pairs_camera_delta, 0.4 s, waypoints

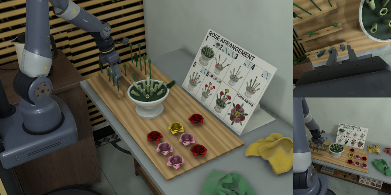R -133 -112 1667, 25 73 64, 48 48 -73, 34. Base. Camera 1841, -6 -81 -58

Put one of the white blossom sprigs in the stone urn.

position x=+2 y=+31 z=+23 rotation rx=+0.6 ry=-0.5 rz=+0.5 | base forward=+0 left=+0 turn_left=+0.0
